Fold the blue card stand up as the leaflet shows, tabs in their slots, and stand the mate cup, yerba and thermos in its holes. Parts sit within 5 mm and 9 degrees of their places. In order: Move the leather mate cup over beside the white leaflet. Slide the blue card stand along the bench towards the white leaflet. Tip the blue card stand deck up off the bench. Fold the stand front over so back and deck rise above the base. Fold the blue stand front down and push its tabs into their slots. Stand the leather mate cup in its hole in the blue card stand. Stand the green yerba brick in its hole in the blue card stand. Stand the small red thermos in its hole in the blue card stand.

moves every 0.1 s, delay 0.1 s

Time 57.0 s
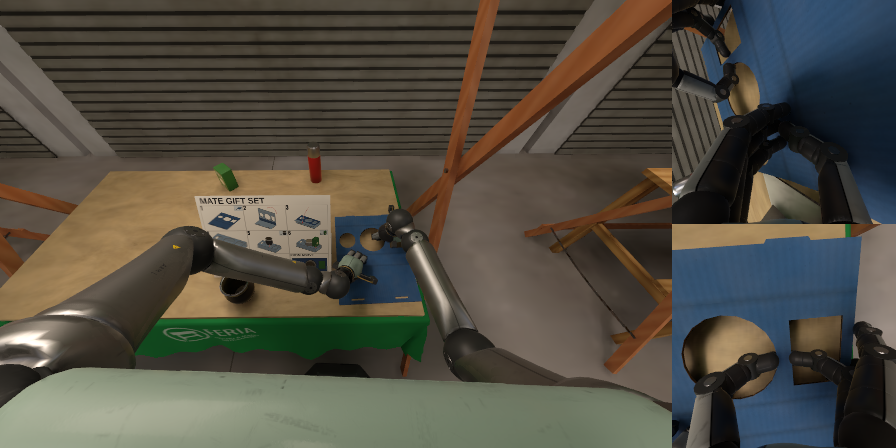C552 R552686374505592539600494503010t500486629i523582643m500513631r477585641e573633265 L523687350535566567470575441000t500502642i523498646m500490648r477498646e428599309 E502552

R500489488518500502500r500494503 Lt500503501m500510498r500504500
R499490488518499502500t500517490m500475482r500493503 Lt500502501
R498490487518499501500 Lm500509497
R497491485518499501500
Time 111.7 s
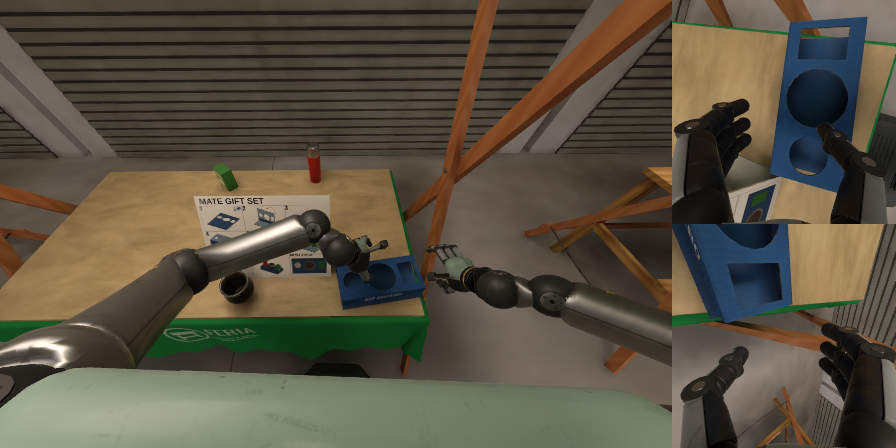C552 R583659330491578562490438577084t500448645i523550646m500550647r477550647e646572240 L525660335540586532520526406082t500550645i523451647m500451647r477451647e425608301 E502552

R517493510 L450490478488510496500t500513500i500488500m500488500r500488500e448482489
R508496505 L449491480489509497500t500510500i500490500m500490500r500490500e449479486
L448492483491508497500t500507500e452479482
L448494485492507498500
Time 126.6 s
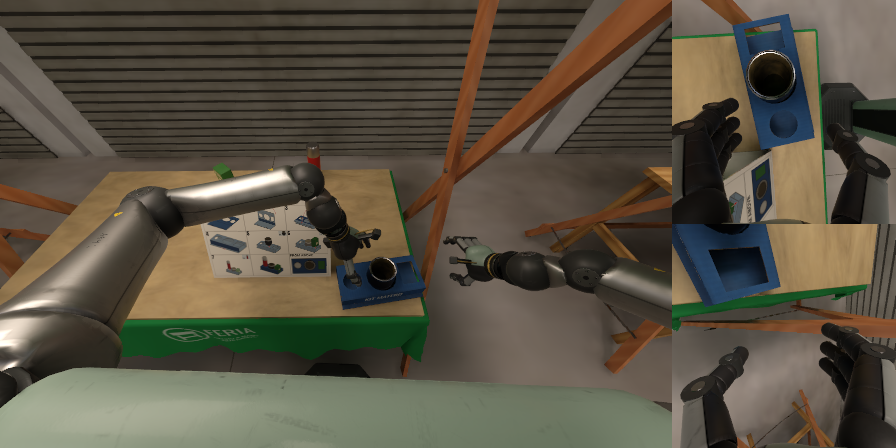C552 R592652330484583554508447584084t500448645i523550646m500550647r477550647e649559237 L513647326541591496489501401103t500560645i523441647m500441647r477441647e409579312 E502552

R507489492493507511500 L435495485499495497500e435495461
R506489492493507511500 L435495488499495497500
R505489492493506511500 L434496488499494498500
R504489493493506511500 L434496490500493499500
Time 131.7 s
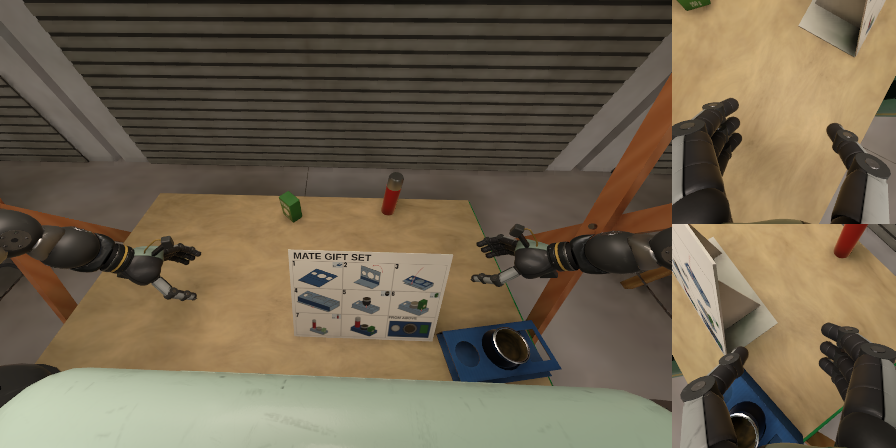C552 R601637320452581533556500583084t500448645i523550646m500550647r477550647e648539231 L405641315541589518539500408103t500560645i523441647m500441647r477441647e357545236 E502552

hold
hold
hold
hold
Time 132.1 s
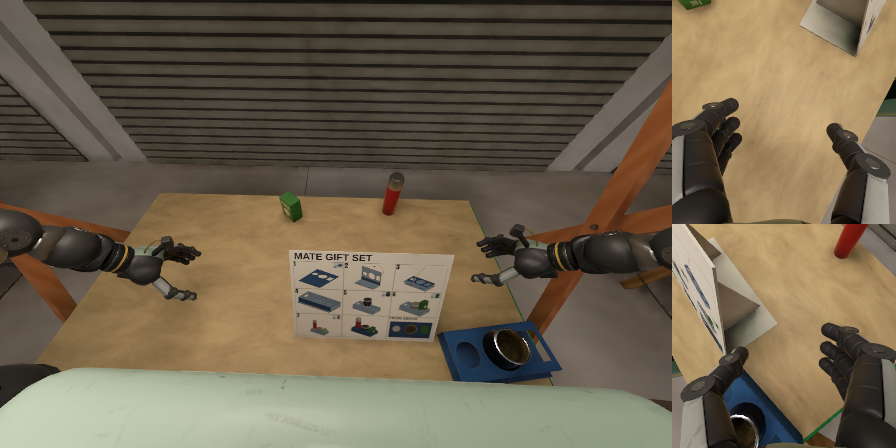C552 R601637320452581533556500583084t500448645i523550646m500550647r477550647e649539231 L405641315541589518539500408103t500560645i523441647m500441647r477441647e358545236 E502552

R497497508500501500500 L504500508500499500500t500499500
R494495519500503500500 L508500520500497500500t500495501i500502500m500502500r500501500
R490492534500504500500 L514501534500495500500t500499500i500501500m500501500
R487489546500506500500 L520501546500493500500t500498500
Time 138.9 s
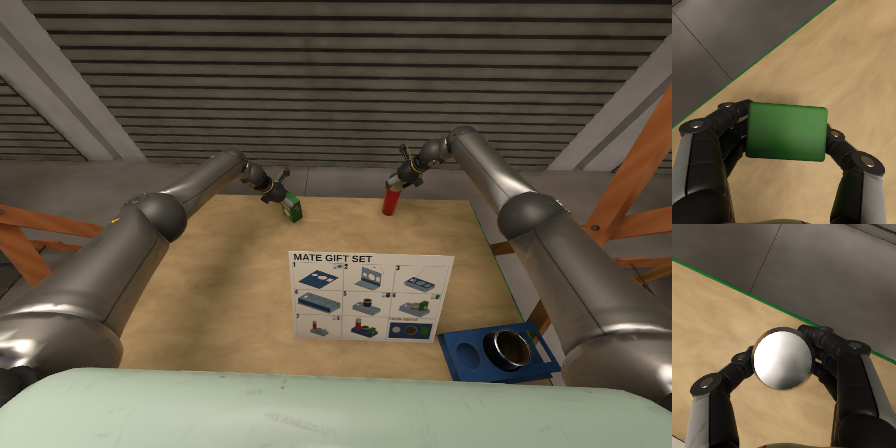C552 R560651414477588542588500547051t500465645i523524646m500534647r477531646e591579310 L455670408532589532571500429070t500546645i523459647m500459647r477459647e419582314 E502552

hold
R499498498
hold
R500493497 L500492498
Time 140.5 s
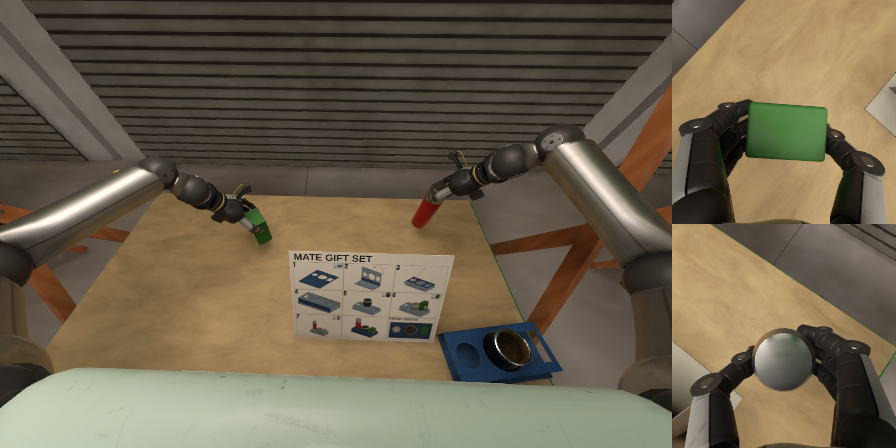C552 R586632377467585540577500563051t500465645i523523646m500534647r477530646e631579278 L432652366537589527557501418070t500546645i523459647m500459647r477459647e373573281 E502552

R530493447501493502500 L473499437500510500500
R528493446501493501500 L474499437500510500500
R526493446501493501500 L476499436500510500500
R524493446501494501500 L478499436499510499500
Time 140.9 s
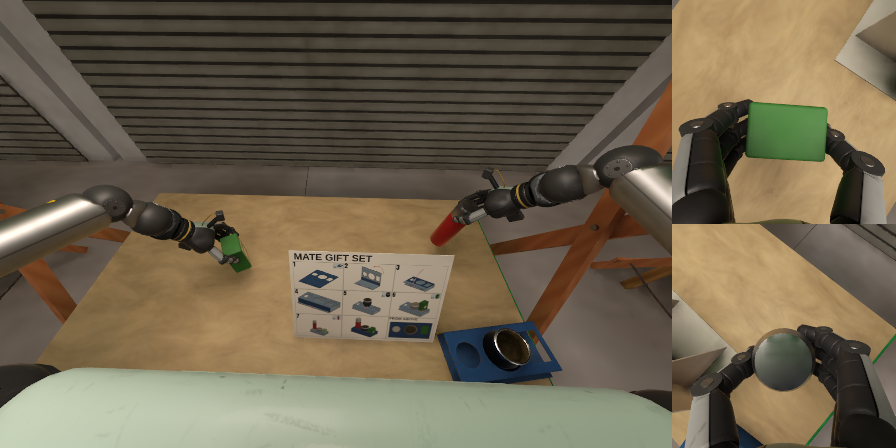C552 R599629355461584538571500571051t500465645i523523646m500534647r477530646e644571255 L420652339540589521545501411070t500546645i523459647m500459647r477459647e361563259 E502552

R523493445501494501500 L478500435499511499500
R520493447501494501500 L479500440500510500500
R518493450501494502500e495434462 L482500446500509500500
R516494458501496502500 L486499457499507500500
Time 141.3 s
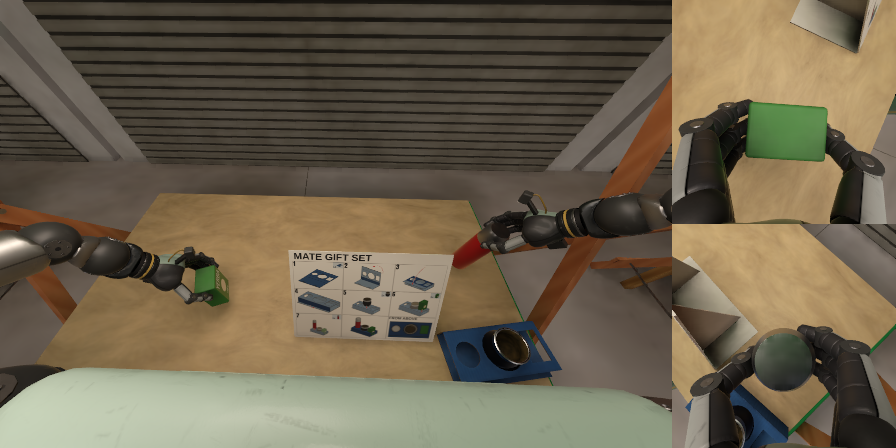C552 R609626330456583536563500578051t500465645i523523646m500534647r477530646e648537230 L410652309543589514529501404070t500546645i523459647m500459647r477459647e358545237 E502552

R512495471501497501500 L490499471499505500500
R507498483 L494499483
R503499493
R501499498 L500499498500501500500e500503498
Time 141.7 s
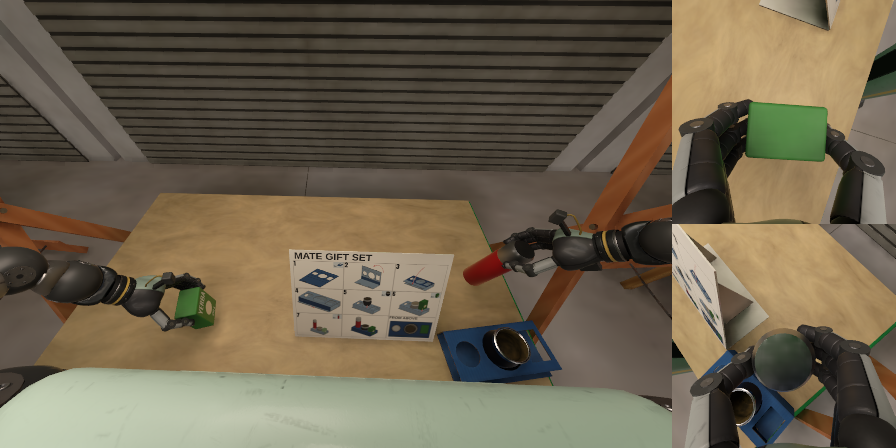C552 R614625319454582535560500580051t500465645i523523646m500534647r477530646e646529225 L406652299544589511523500403070t500546645i523459647m500459647r477459647e358541233 E502552

L500499499
hold
hold
hold
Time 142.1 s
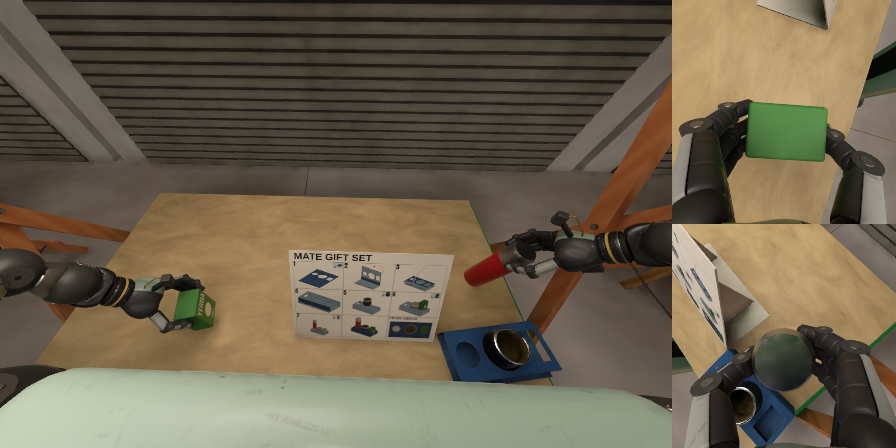C552 R614625319454582535560500580051t500465645i523523646m500534647r477530646e646529224 L406652298544589510522500403070t500546645i523459647m500459647r477459647e358541232 E502552

hold
R500500500 L499500501
hold
hold
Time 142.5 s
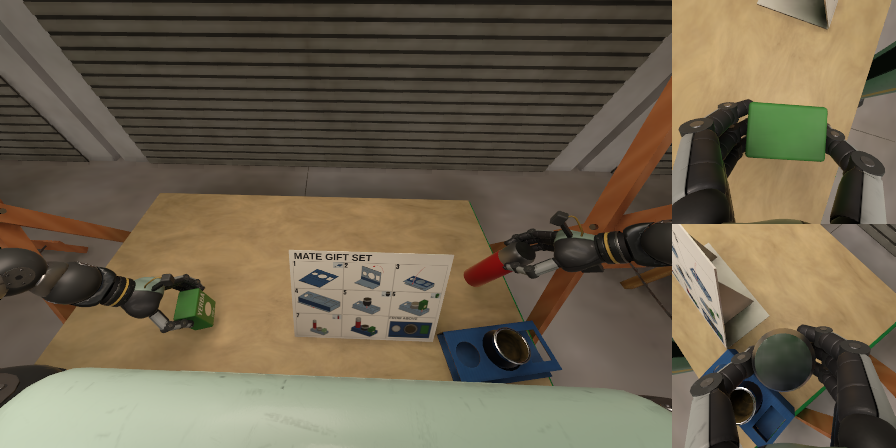C552 R614625319454582535560500580051t500465645i523523646m500534647r477530646e646529224 L406652298544589510522500403070t500546645i523459647m500459647r477459647e358541233 E502552

hold
hold
B498498499
B494494495
B487487490
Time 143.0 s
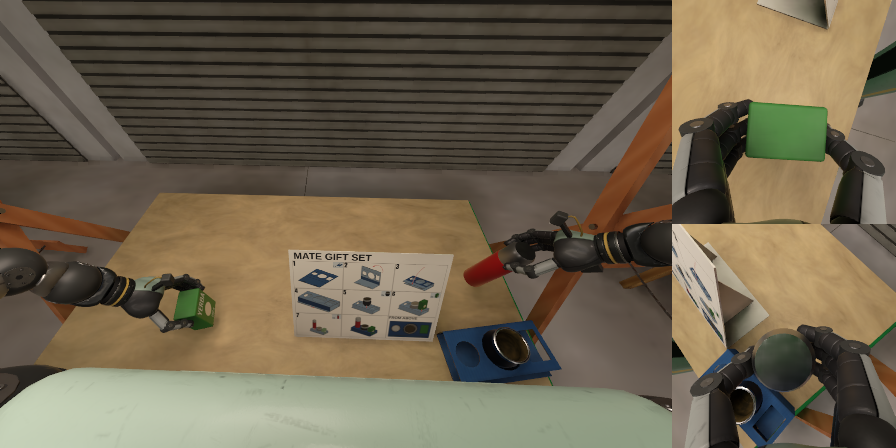C552 R614625319454582535560500580051t500465645i523523646m500534647r477530646e647529223 L407652298544589510522500403070t500546645i523459647m500459647r477459647e359541232 E502552

B480479485
B473472481
B467467477
B462463473
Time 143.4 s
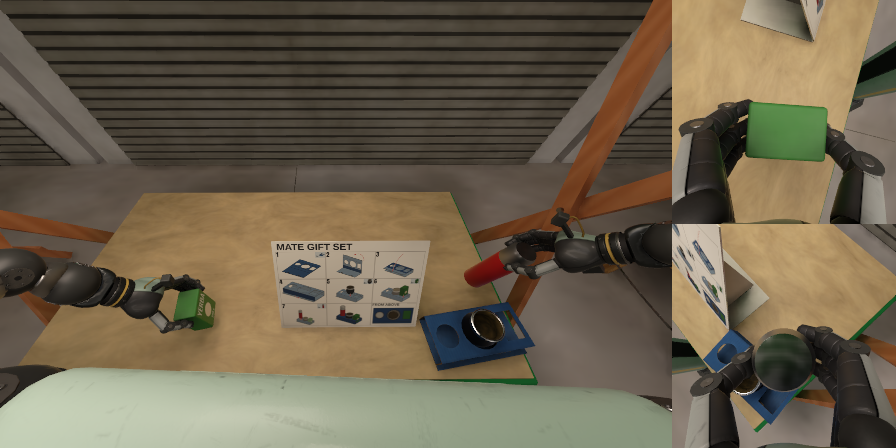C552 R614625318454582535560500580051t500465645i523523646m500534647r477530646e645529226 L407652298544589510522500403070t500546645i523459647m500459647r477459647e357541232 E502552

B458459470
B455456468
B452453466
B452453465
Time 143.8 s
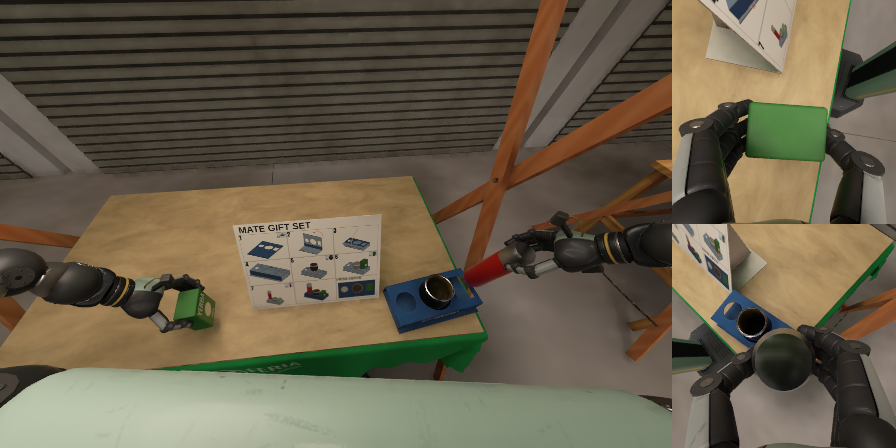C552 R614625319454582535560500580051t500465645i523523646m500534647r477530646e644529228 L406652298544589510522500403070t500546645i523459647m500459647r477459647e356541233 E502552

B451453465
B453455467
B455456468
B459459470
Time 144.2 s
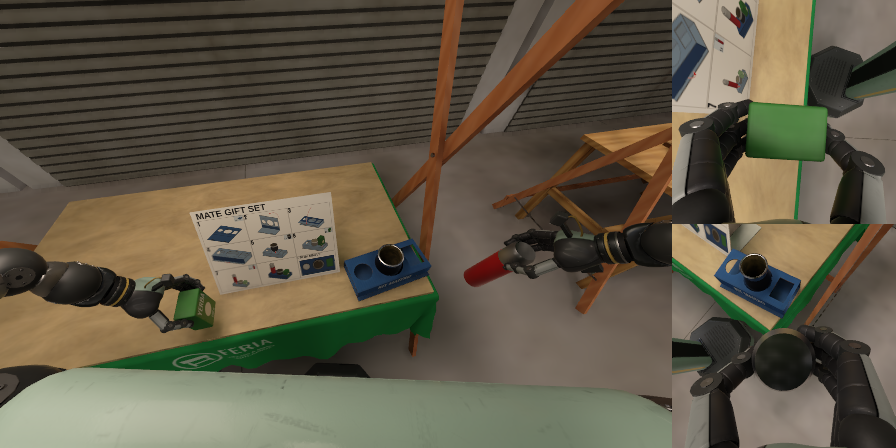C552 R614625319454581535560500580051t500465645i523523646m500534647r477530646e643529228 L406652298544589510522500403070t500546645i523459647m500459647r477459647e355541234 E502552

B463464473
B469469478
B475474482
B481481486
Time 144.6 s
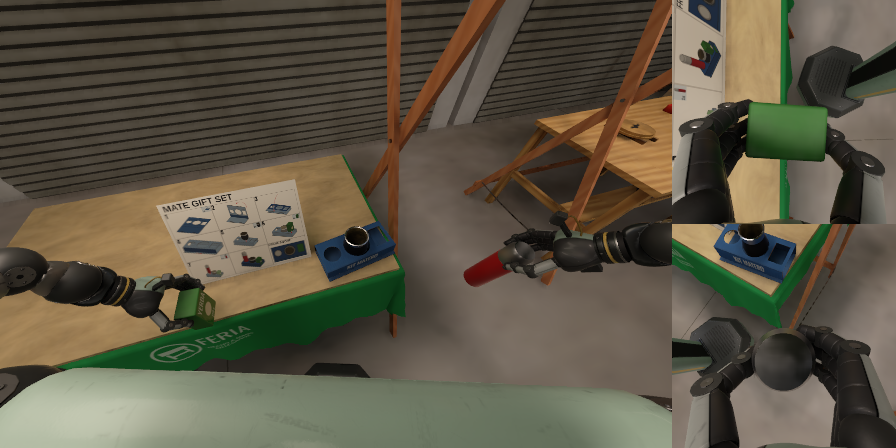C552 R613625319454581535560500580051t500465645i523523646m500534647r477530646e644530227 L406652299544589511522500403070t500546645i523459647m500459647r477459647e356542234 E502552

B488488491
L498500500 B495495496
hold
hold
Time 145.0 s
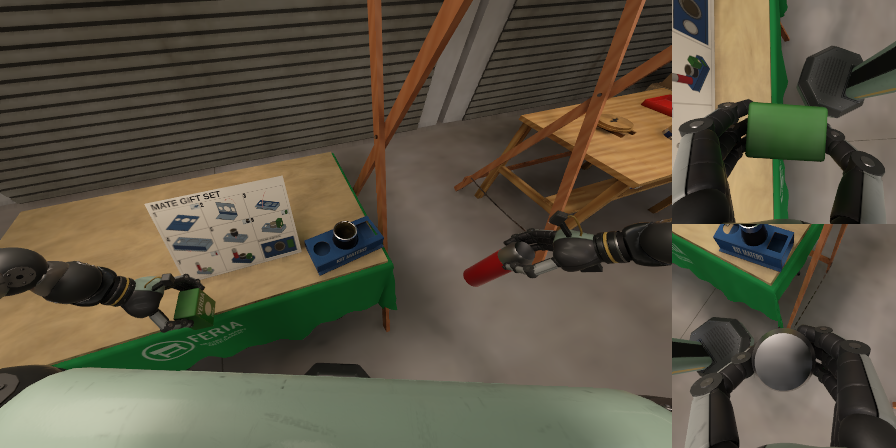C552 R613625319454581535560500580051t500465645i523523646m500534647r477530646e645529225 L406652299544589511523500403070t500546645i523459647m500459647r477459647e357542234 E502552

Rt500521495m500486497r500487497
hold
hold
hold
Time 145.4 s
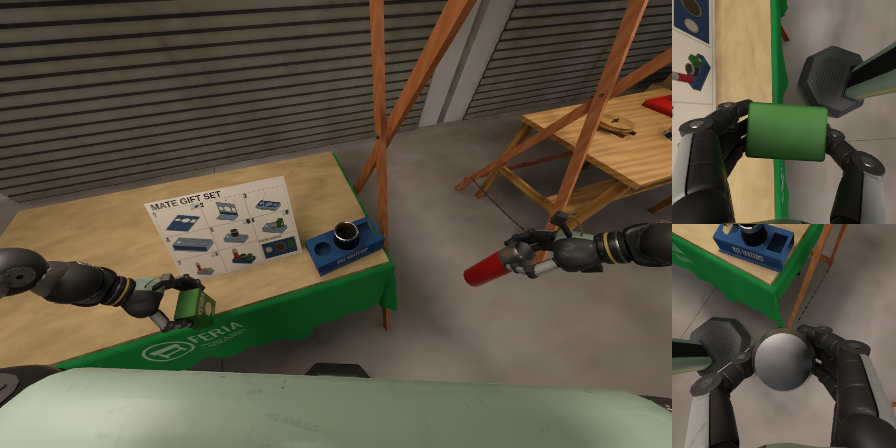C552 R614625319454582535560500580051t500465645i523523646m500534647r477530646e646529224 L406652298544589510522500403070t500546645i523459647m500459647r477459647e358542233 E502552

hold
hold
hold
L509498502
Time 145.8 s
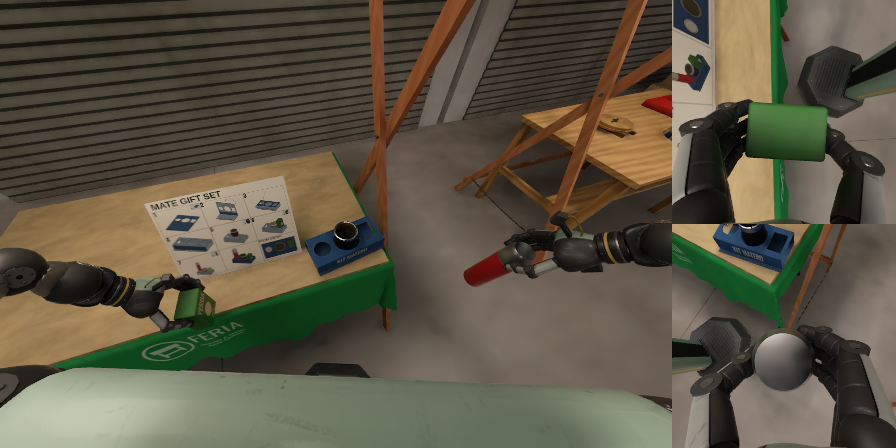C552 R614625319454582535560500580051t500465645i523523646m500534647r477530646e646529224 L406652298544589510522500403070t500546645i523459647m500459647r477459647e358542233 E502552

L520498506500501500500
L533498512500502499500
L545497517500502499500
L555496521501503499500
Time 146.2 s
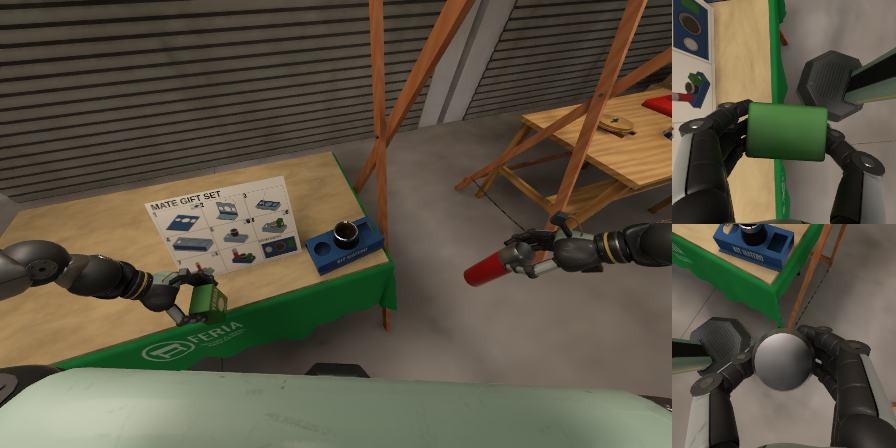C552 R614625319454582535560500580051t500465645i523523646m500534647r477530646e646529224 L417652303545589509521500402070t500546645i523459647m500459647r477459647e358545237 E502552

L560496523501503499500
L563496524500503498500
L564496524500503498500
L563496523
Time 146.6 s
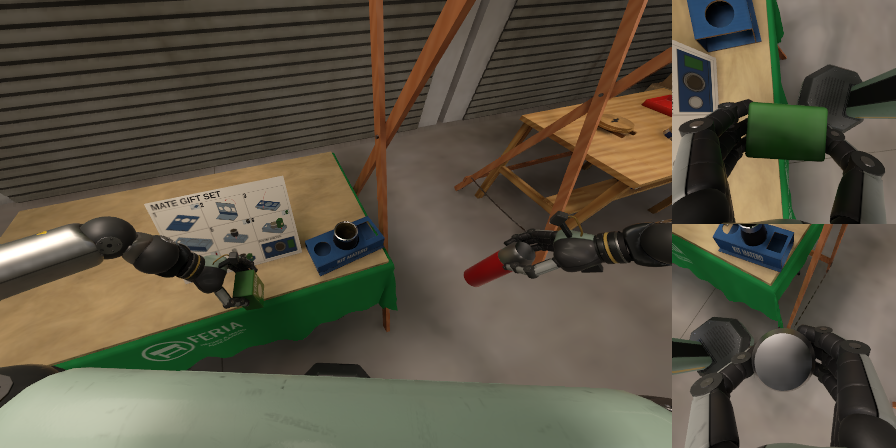C552 R614625319454582535560500580051t500465645i523523646m500534647r477530646e646529224 L444651313547588507516500401070t500546645i523459647m500459647r477459647e360561254 E502552

L562496523501502499500e528532556
L562496523
L562495524501501499500
L562495523
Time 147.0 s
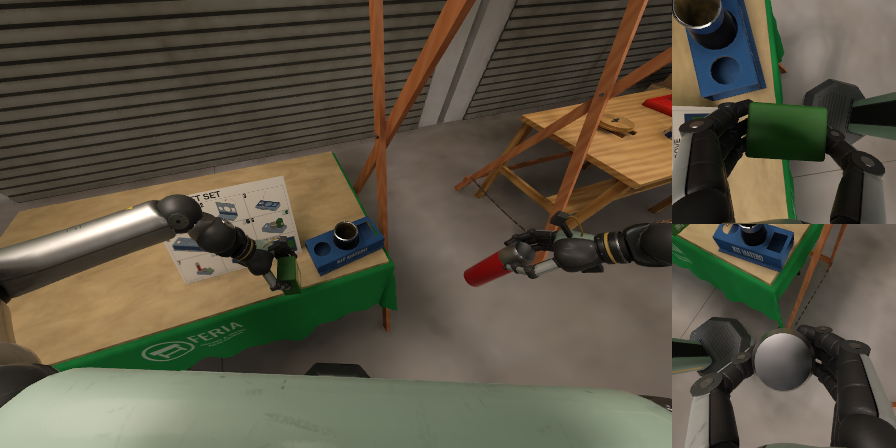C552 R614625319454582535560500580051t500465645i523523646m500534647r477530646e646529224 L471650323549587507514500401070t500546645i523459647m500459647r477459647e371576278 E502552

L562495523500499499500
L563495522500498500500
L561494522501497500500e556508541
L562494522501497500500e558503537
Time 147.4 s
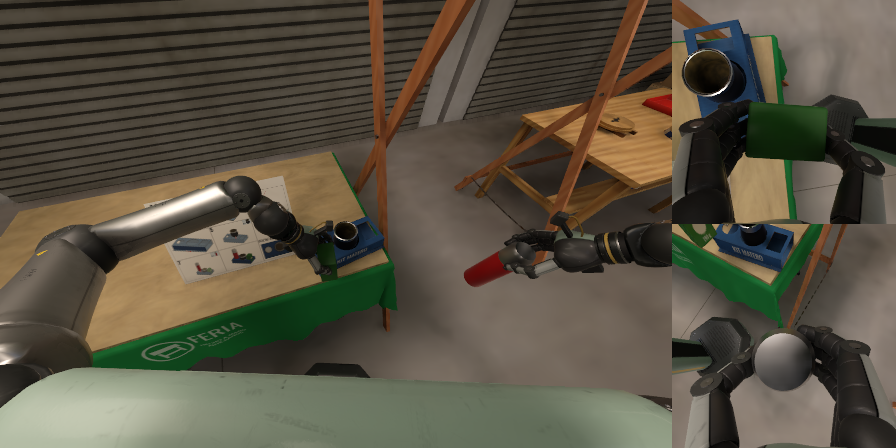C552 R614625318454582535560500580051t500465645i523523646m500534647r477530646e646529223 L502648335549587508516500401070t500546645i523459647m500459647r477459647e399586303 E502552

L562494523500496500500e561501532
L561495524500496500500e563499527
L558496526501495500500e562496522
L546498531501493501500e554493516
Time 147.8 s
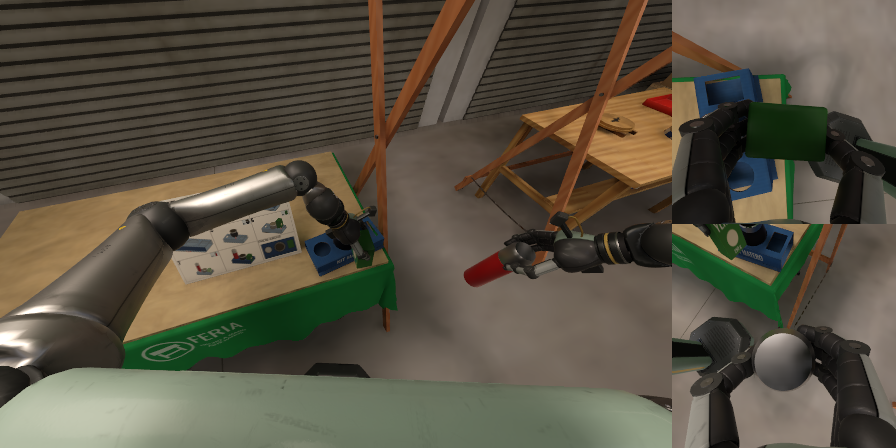C552 R614625318454582535560500580051t500465645i523523646m500534647r477530646e645529223 L526647345548587509521499402070t500546645i523459647m500459647r477459647e419586313 E502552

L532499538500492501500e545491511
L512503541500491501500e531492506
L496506542500490501500e519493504
L485506541500490500500e510494503
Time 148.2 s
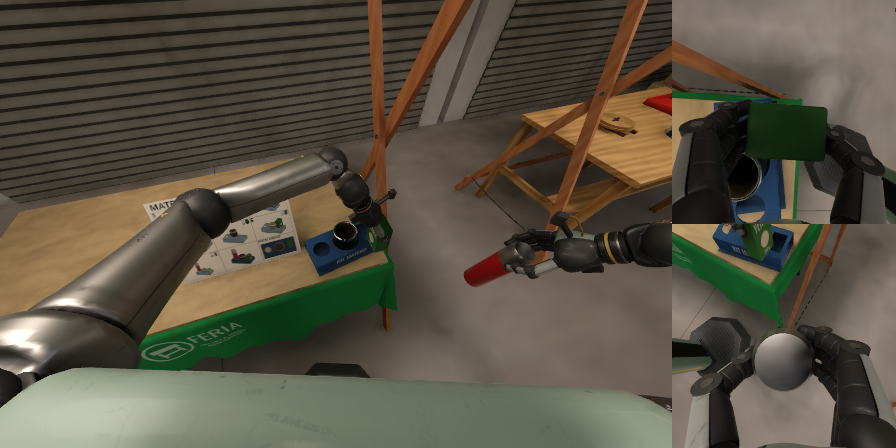C552 R613625318454582535560500580051t500465645i523523646m500534647r477530646e645529223 L538649361544589515532499405070t500546645i523459647m500459647r477459647e438583318 E502552

L481506537500491500500e507496502
L484505528501493501500e507496502
L488503519501495501500e505497501
L493500509e504498501
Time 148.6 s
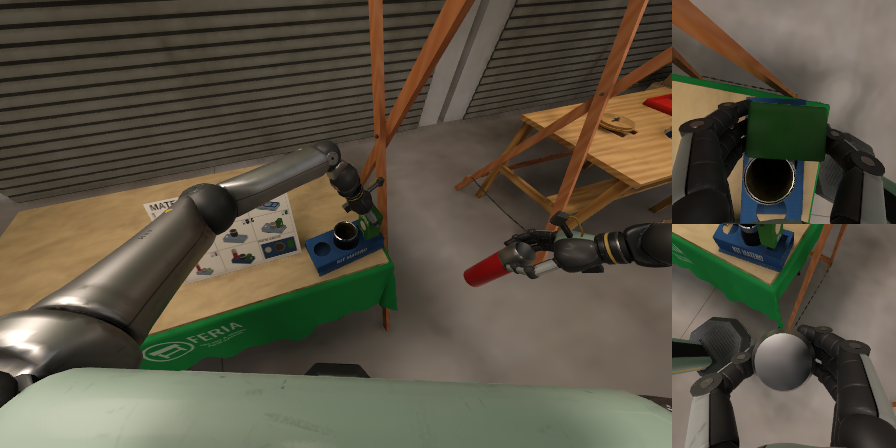C552 R613625318454582535560500580051t500465645i523523646m500534647r477530646e645529223 L532652376541589519543500410070t500546645i523459647m500459647r477459647e442580319 E502552

L497498502
hold
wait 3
L498498498
hold
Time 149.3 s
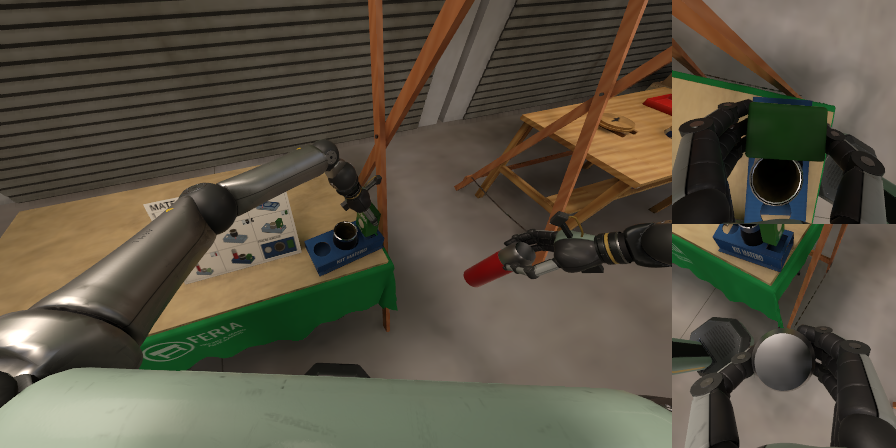C552 R613625318454582535560500580051t500465645i523523646m500534647r477530646e645529223 L531652378541589520544500410070t500546645i523459647m500459647r477459647e442580319 E502552

hold
hold
L502498503500499500500
L504499505501499499500
L502501499506500498500
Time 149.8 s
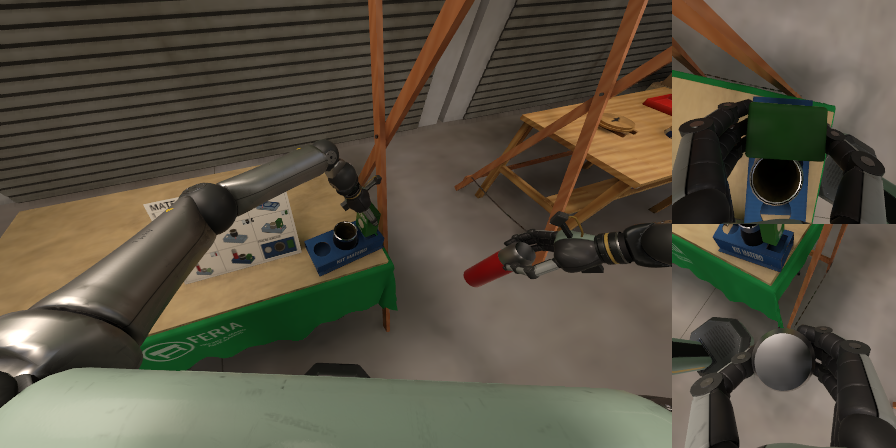C552 R613625318454582535560500580051t500465645i523523646m500534647r477530646e645529223 L531652379540589520545500411070t500546645i523459647m500459647r477459647e443580319 E502552

L497503491511500496500e475526489
L494503488513500496500e471528487
L494505490511500496500e478520489
L498505495e490509494
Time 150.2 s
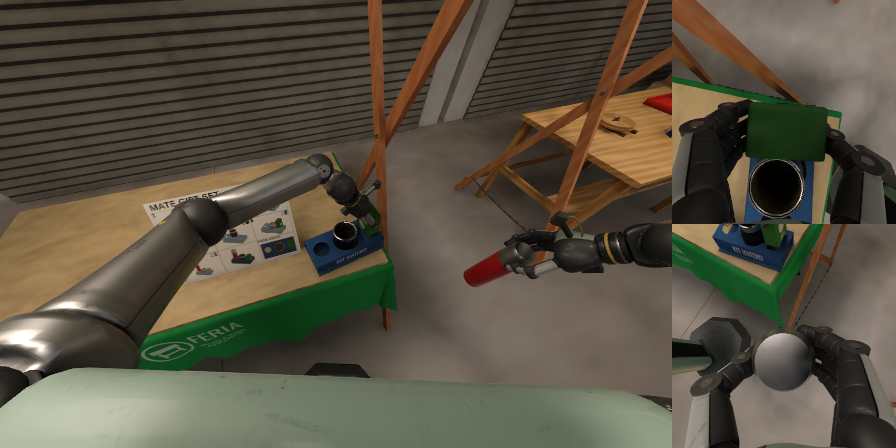C552 R613625318454582535560500580051t500465645i523523646m500534647r477530646e645529223 L531654377545583534545512412070t500546645i523459647m500459647r477459647e433589315 E502552

L499505498
Rr500486496 L500503498
L499503496
L498502498
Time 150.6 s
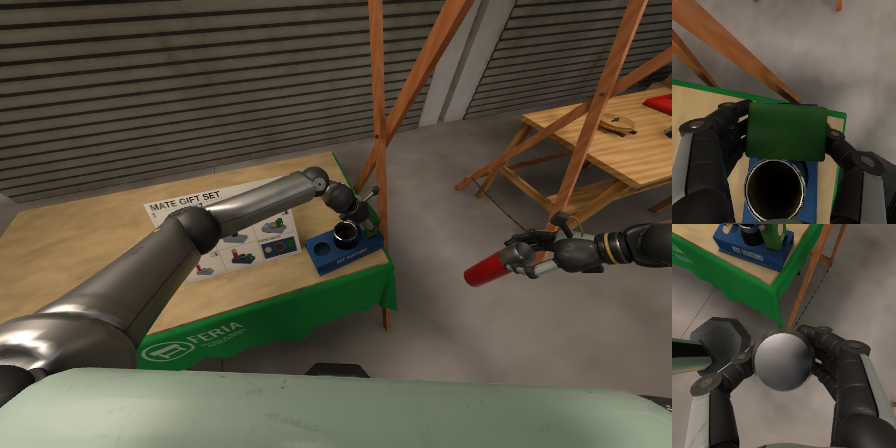C552 R613625318454581535560500580051t500465645i523523646m500534647r477530646e645529223 L531656376546581536545513412070t500546645i523459647m500459647r477459647e432591314 E502552

L498504500498500501500
L500507504495500502500
L502509507493500502500
L502511508491500503500
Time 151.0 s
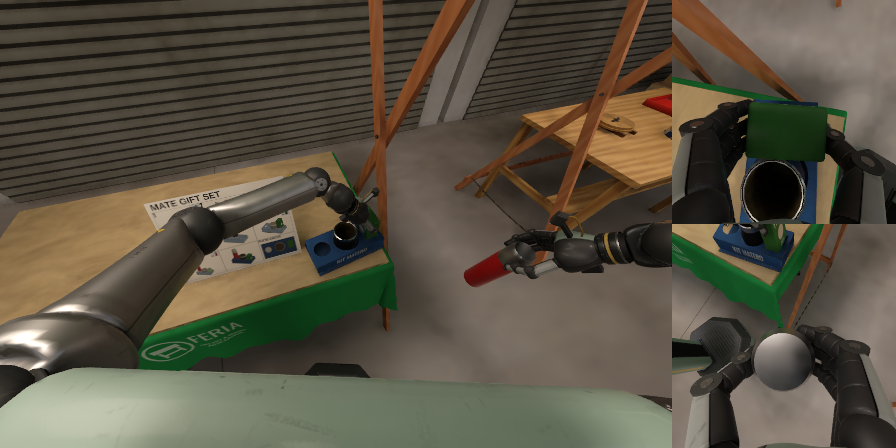C552 R613625318454582535560500580051t500465645i523523646m500533647r477530646e645529223 L531659377545583533545510411070t500546645i523459647m500459647r477459647e435591315 E502552

L501511508491500503500
L500511505493500502500
L499511502496500501500
L499508501
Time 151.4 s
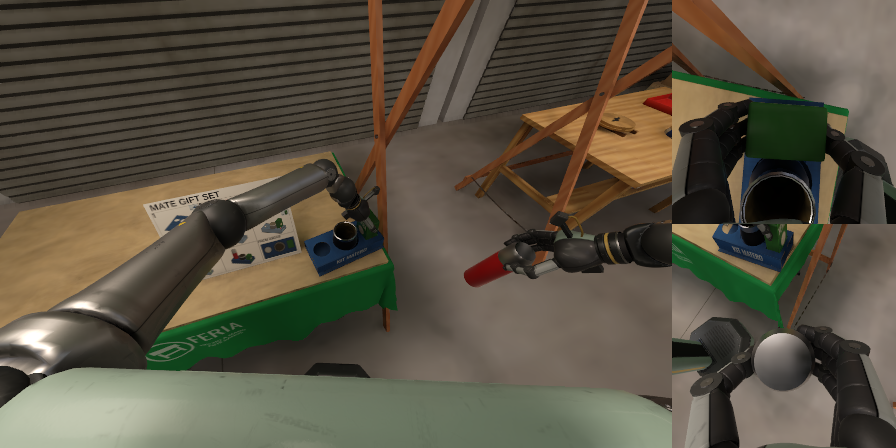C552 R613625318454582535560500580051t500464645i523523646m500533647r477530646e645529223 L532665380541588522545501411070t500546645i523459647m500459647r477459647e446588316 E502552

L498506500
hold
L499500499
hold
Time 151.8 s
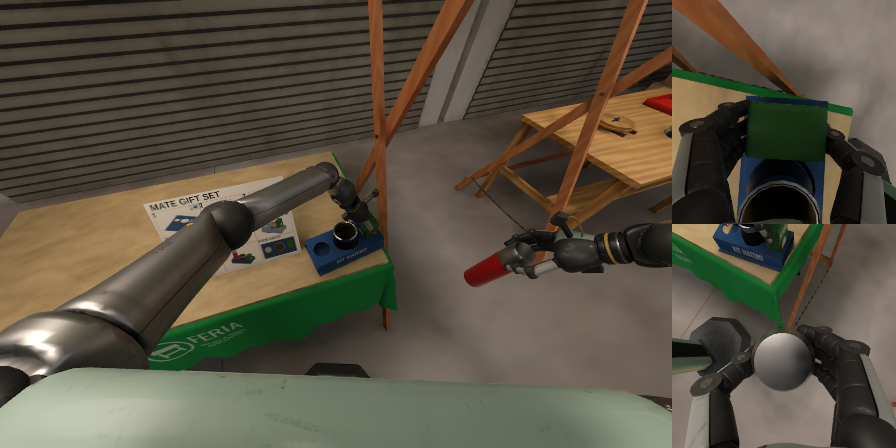C552 R613625318454582535560500580051t500464645i523523646m500533647r477530646e645529223 L532669381541589521545500411070t500546645i523459647m500459647r477459647e449588316 E502552

hold
L499499498500500500500t500482498i500509499m500511499r500510499
Lt500494500i500503500m500504500r500503500
Lt500501500i500499500m500499500r500499500
hold
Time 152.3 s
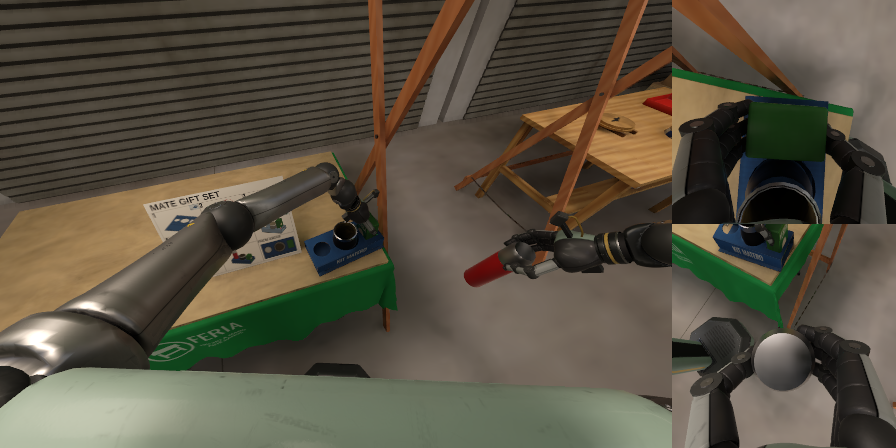C552 R613625318454582535560500580051t500464645i523523646m500533647r477530646e645529223 L532669380541589521545500411071t500547645i523459647m500459647r477459647e449588316 E502552

Li500499500m500499500r500499500
L498498499t500501500i500499500m500499500r500499500
Lt500503500i500497500m500497500r500497500
Lt500507500i500492500m500492500r500492500
Lt500511500i500489500m500489500r500489500
Lt500507500
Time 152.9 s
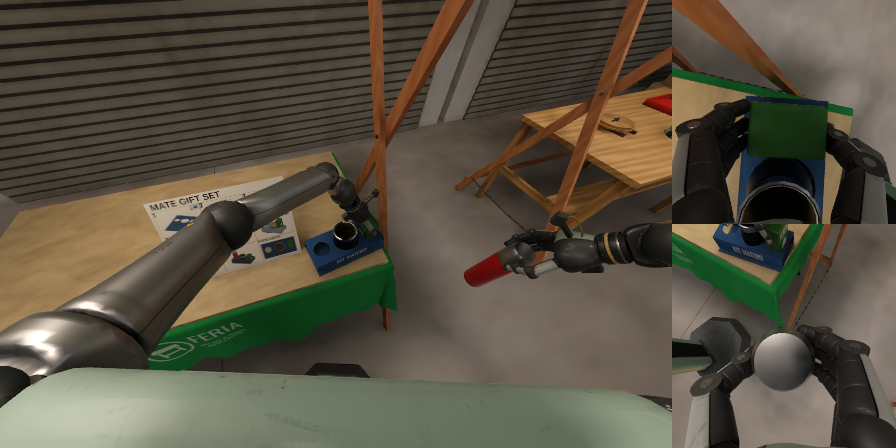C552 R613625318454582535560500580051t500464645i523523646m500533647r477530646e645529223 L532669381541589521545500411082t500552645i523453647m500453647r477453647e449588316 E502552

Lt500502500
hold
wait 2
L499497498
L499489498
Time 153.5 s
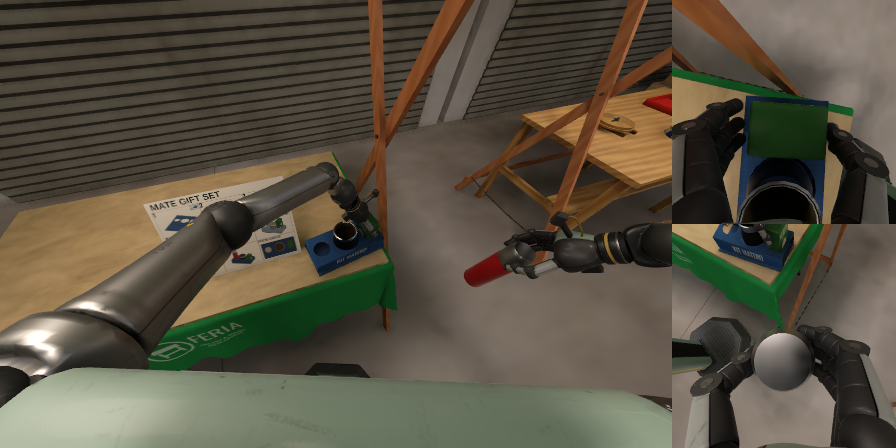C552 R613625318454582535560500580051t500464645i523523646m500533647r477530646e645529223 L532669381541589521545500411092t500556645i523446647m500446647r477446647e449588316 E502552

L499478499
L499467499
R497498499 L497460498e494481508
R490499500500499500500 L489461493500501500500
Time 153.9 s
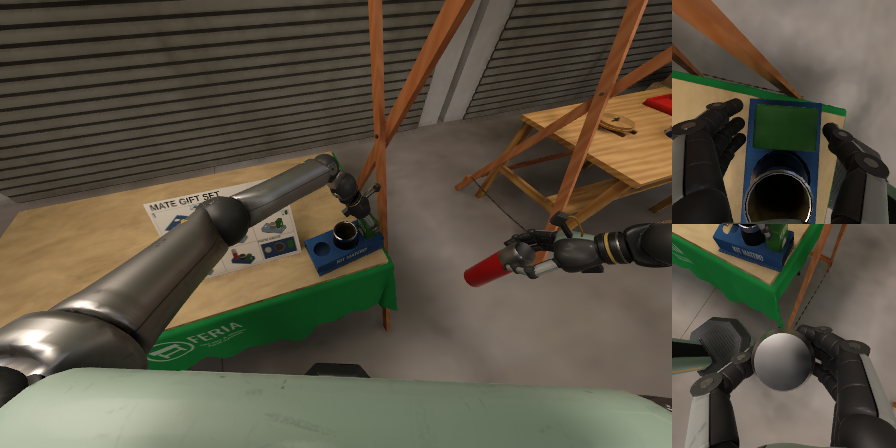C552 R613625318454582535560500580051t500464645i523523646m500533647r477530646e645529223 L532658380541589521545500411092t500556645i523446647m500446647r477446647e445584318 E502552

R479499501500497500500 L480465487500503500500
R463500503500494500500 L463480478500505499500
R451501506500492499500 L451492470500507497500
R442502507500491499500 L444499466500507497500
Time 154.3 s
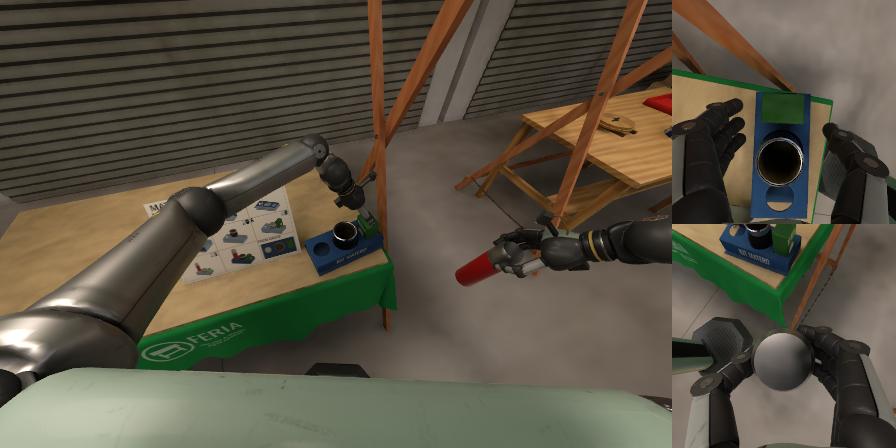C552 R604626320452581533556500583051t500464645i523523646m500533647r477530646e646532226 L523647375542588520542501409092t500556645i523446647m500446647r477446647e433582318 E502552

R438502507500491500500 L442500464500508497500e437507476
R438502507500491500500 L444501464500507498500e440502472
R438502508500490500500 L444501464500506498500e444500468
R438501508500490500500 L444500465500505498500
